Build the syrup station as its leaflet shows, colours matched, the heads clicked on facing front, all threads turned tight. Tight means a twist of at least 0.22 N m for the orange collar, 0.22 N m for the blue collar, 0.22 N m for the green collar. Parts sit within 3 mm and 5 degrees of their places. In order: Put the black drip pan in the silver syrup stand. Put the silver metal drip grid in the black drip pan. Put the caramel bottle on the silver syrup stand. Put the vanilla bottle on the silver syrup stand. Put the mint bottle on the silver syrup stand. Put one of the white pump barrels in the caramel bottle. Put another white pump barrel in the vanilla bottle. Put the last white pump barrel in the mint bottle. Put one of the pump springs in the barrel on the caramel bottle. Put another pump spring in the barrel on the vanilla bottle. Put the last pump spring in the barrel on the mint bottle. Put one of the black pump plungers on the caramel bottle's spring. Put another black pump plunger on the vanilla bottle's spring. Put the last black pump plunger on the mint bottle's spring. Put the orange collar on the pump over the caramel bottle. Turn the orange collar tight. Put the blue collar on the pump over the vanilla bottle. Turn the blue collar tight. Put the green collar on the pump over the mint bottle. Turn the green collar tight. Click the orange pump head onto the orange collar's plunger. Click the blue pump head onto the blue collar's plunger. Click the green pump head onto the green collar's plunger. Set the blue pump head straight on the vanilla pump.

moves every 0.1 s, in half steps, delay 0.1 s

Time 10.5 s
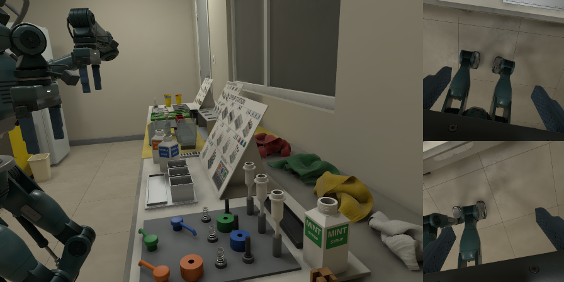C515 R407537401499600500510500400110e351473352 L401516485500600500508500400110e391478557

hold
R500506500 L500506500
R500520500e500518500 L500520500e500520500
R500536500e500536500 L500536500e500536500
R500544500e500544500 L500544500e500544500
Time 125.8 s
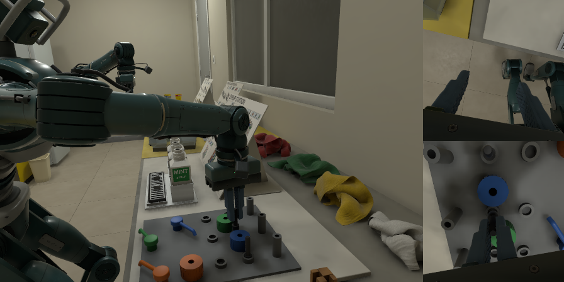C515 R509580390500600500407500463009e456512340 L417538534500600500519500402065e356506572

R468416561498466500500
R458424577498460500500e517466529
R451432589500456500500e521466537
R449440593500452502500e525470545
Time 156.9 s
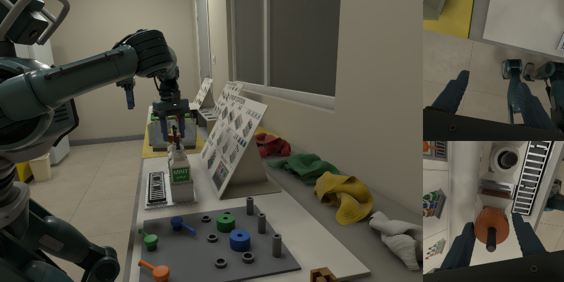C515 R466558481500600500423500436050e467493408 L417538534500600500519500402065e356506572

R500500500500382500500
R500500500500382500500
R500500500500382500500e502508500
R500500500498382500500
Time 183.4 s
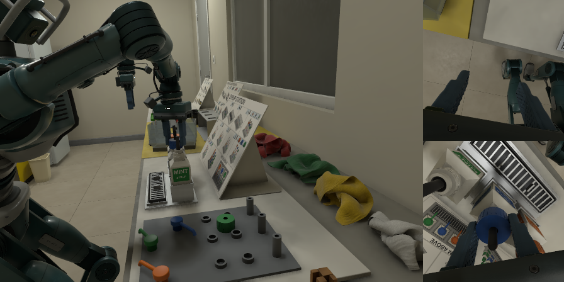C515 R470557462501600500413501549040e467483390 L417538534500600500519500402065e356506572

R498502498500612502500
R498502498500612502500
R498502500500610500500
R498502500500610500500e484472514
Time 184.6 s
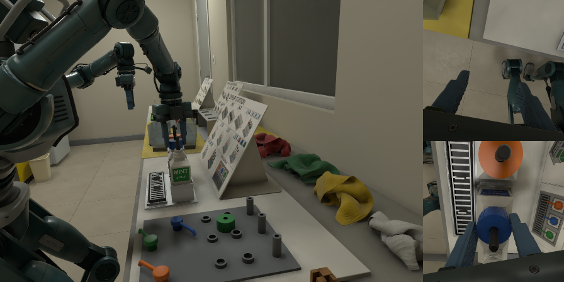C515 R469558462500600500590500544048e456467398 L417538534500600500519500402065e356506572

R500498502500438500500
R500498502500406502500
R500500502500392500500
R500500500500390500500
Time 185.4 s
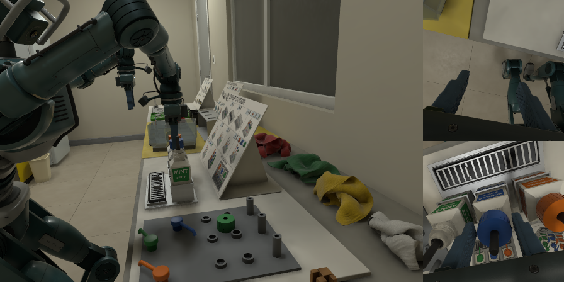C515 R469558462500600500475500597049e464477393 L417538534500600500519500402065e356506572

R500500500498390500500e510520492
R500500500498390500500
R500500502500390500500
R500500500500390500500
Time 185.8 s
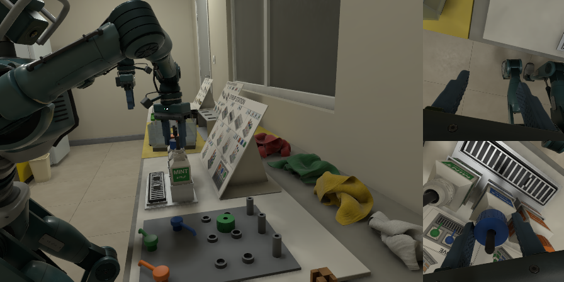C515 R469558462501600500412501547049e466483391 L417538534500600500519500402065e356506572

R500500500498390500500
R500500500498392500500e506516498
R500500500498390500500
R500500500500390500500
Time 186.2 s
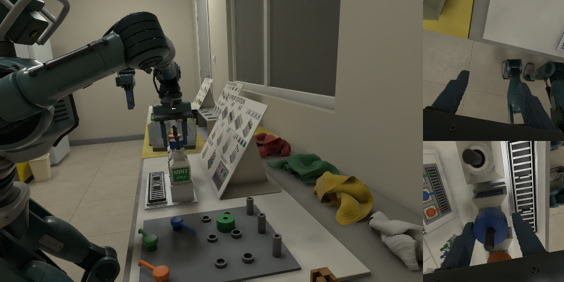C515 R469558462501600500406501466049e468488390 L417538534500600500519500402065e356506572

R500500500500390502500
R500500500498390500500
R500500500498390500500e504512500
R500500502498390500500
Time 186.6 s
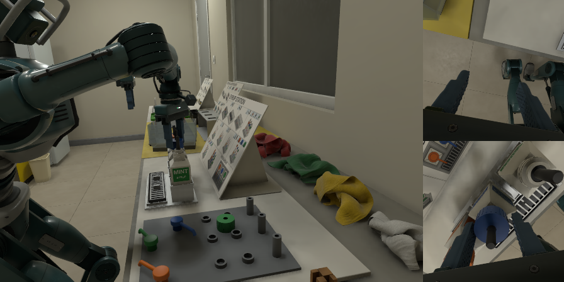C515 R469558462500600500463500407049e470492388 L417538534500600500519500402065e356506572

R500500500500390500500
R500500500500390500500
R500500500498390500500
R500500500498396500500e502508502
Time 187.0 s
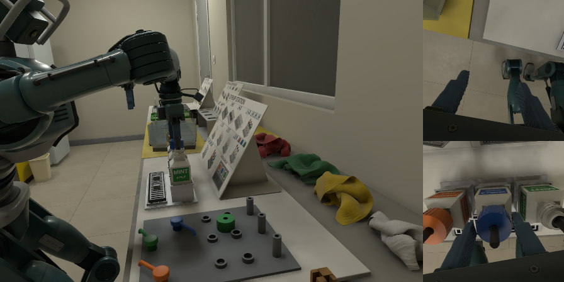C515 R469558462500600500544500410049e471496388 L417538534500600500519500402065e356506572

R500500502500420500500
R500500500500450500500
R500500500500478500500
R500500500500494500500
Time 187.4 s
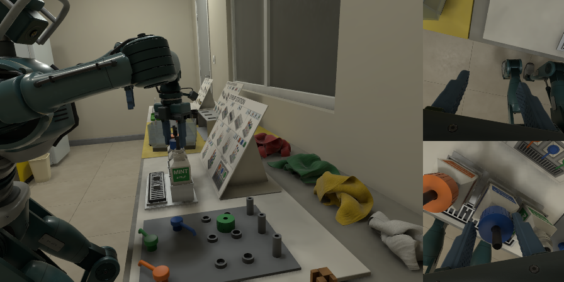C515 R469558462500600500583500444049e471497388 L417538534500600500519500402065e356506572

hold
hold
R500500500500512500486
R500500500500530500500
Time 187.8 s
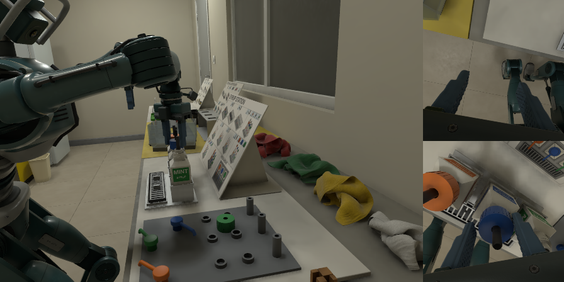C515 R469558462500600500583500443049e471497388 L417538534500600500519500402065e356506572

R500500500500562500500
R500502500500592500500e496484502
R500502500500608500500
R498502500500610500494
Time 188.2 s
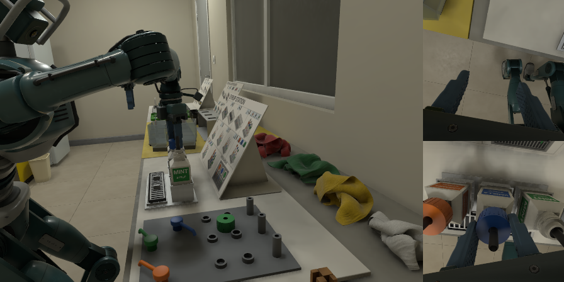C515 R469558462500600500542500409040e471496388 L417538534500600500519500402065e356506572

R498502498500610500500
R498502498500610500500e496484502
R498502498500610502500
R498502498500610502500e494480506
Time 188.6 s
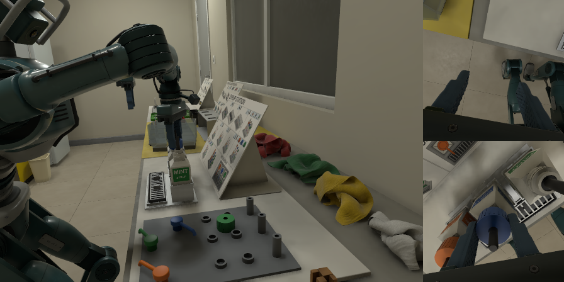C515 R469558462501600500461501408040e470493388 L417538534500600500519500402065e356506572

R498502500500610502500
R498502500500610502500
R498502498500610502500e492480506
R498502498500612502500
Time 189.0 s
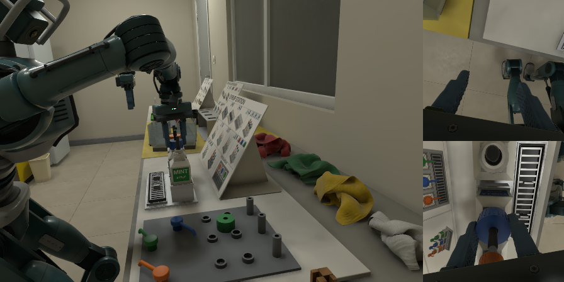C515 R470558462501600500405501468040e469489389 L417538534500600500519500402065e356506572

R496502500500612502500
R496502500500610502500
R496502498502610502500e490476508
R496502498502610502500
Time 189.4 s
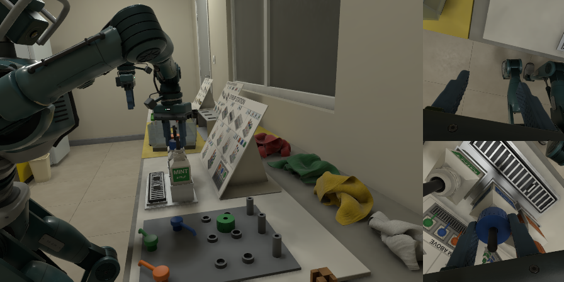C515 R470558462501600500413501549040e467485390 L417538534500600500519500402065e356506572

R496502500500610502500
R498502500500610502500
R498502500502610502500e486474512
R498502498502610500500
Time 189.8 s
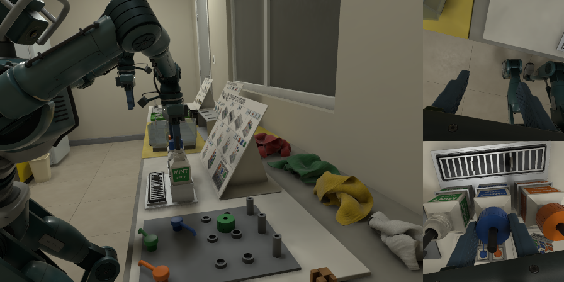C515 R470558462501600500478500598040e465479392 L417538534500600500519500402065e356506572

R498502500502610500500
R498504500500610500500
R498504500500610500500
R498504498502604500500
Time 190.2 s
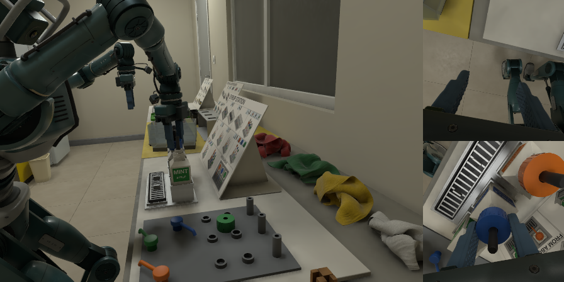C515 R469558462501600500558500582040e461473395 L417538534500600500519500402065e356506572

R500504498500580500500e484478514
R500504498500548500510
R500502498498512500500
R500502500498478500500
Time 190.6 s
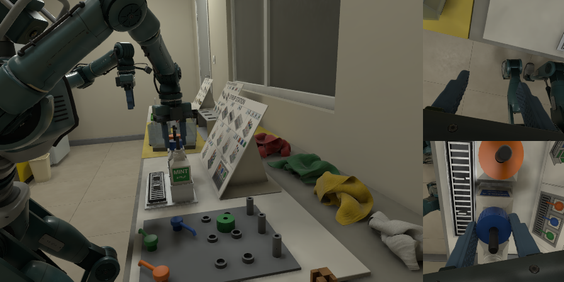C515 R469558462500600500590499544046e458469397 L417538534500600500519500402065e356506572

R500500502500438500500
R500500500500406500500
R500500500498392500500
R500500502498390500500
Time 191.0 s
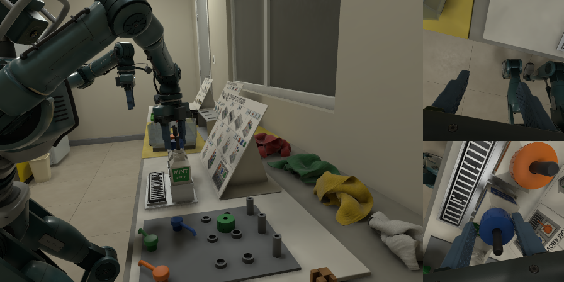C515 R469558462501600500556500583050e460472395 L417538534500600500519500402065e356506572

R502500502500390502500
R500500500500390502500
R500500500500390500500e510520490
R500500500498388500500
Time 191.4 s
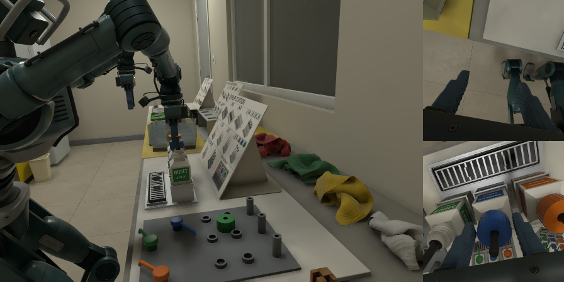C515 R469558462500600500475500597050e464479392 L417538534500600500519500402065e356506572

R500498500498388500500
R500500500500390500500
R500500500500390500500
R500500502500390500500
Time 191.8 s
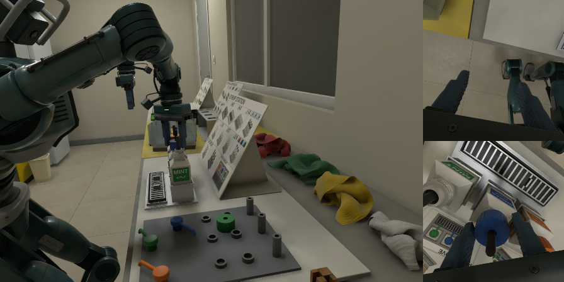C515 R469558462500600500411500546050e467484391 L417538534500600500519500402065e356506572

R500500502498390500500e506514496
R500500500498390500500
R500500500500390500500
R500500500500390500500
